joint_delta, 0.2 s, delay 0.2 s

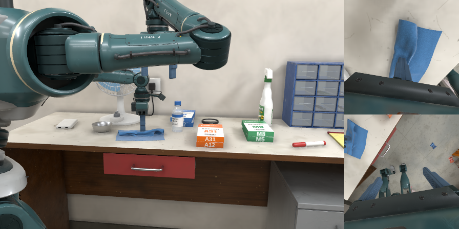R joints 92 43 -63 114 -76 115 -105, 379 -172 395, 0 0 -100, 0 -100 0, 110. L joints 75 19 -86 66 78 -83 3, 556 107 134, 0 -1 -100, -69 -72 1, 0. Torso joints 374. Base. Camera -247 -827 469, 71 67 -22, 69 -72 1

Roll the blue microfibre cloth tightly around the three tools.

R500500500499500500500500 L492496497560488494563500 B500500500
